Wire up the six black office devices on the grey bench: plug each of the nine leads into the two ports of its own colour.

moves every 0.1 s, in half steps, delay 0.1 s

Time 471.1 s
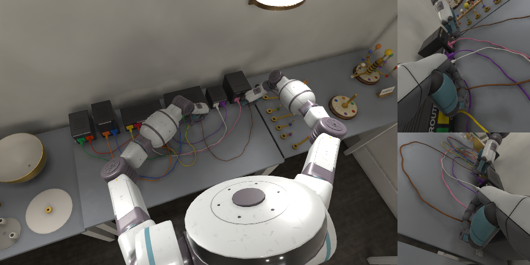C562 R595808467493599509403496476000t524548632i528569635m509554586e649720372 L519809440497600509416502445000t524452633i528433636m509445587e434747331

R495500509 L495502507500502481500e497510490
R495500507 L494504506500502483500m500500499
R498502506 L496502505498502487500
R500500506 L499502504499502491500
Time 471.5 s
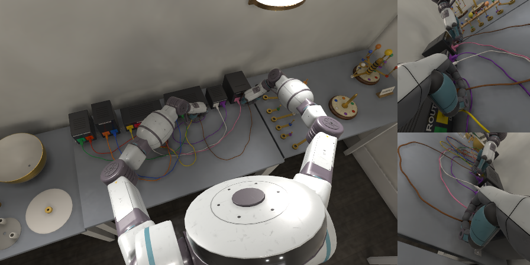C562 R594809469493599508403496476000t524548632i528569635m509554586e647720374 L518809442509599508416512447000t524452633i528433636m509446585e434749329

R498500506 L499500504
R498500506 L499500504
R498500506 L498500506
L497500508
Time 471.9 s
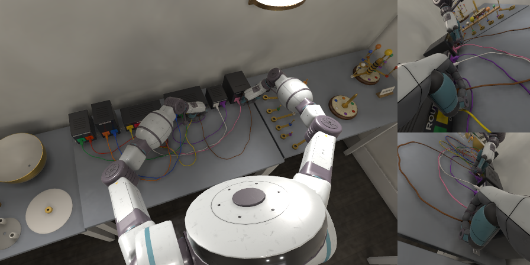C562 R594808470493599508403496476000t524548632i528569635m509554586e645720375 L518810442513599508416515447000t524452633i528433636m509446585e435750329

R498500506 L497500509500502500500
R496500505 L497500509500508500500
R495500507 L497500509500512500500
Rm500500499 L495498509500512500500t500496498
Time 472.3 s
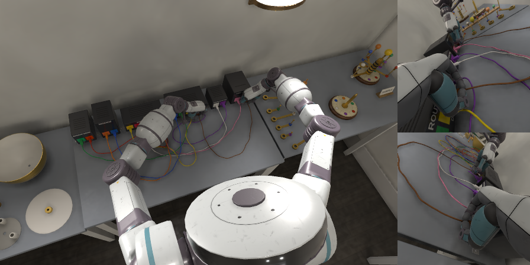C562 R594809471493599508403496476000t524548632i528569635m509554586e644721376 L518810444513599508415515449000t524452633i528433636m509446585e436749330

R497500508 L495498507500512500500i501505497m500500499
Rm500501500 L495498507500508500500t500495498
Rm500500501 Lt500494497i501506497
Rm500500502
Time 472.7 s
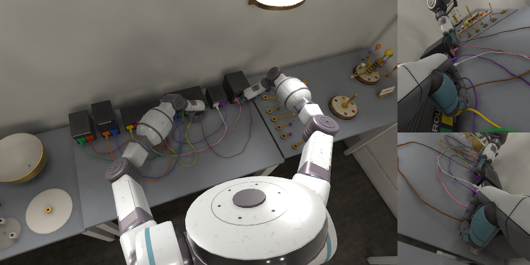C562 R593808472493599508403495476000t524548632i528569635m509554585e643721376 L518809444514599507412515456000t525452633i528433636m509446584e438748332

Lt500493497i501507496
hold
R497500503500498500500 L496500505501502504500t500492496i501508495
R494500504501498503500m500500501 L495500507503504510500t500491496
R493498508502498505500 L495498509504504514500
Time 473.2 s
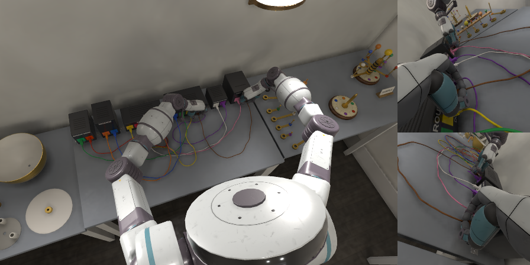C562 R593808472493599508403496475000t524548632i528569635m509554587e643721376 L518809444513599507411515457000t525452633i528433636m509446584e438748332

R492500510502496505500 L493498508503504516500t500490495i502509494m500499499
R492500512 L495498509501504515500
R490500516 L493498513502504513500
R491500518501500503500 L492500516502504511500t500489494i502511493m500500498
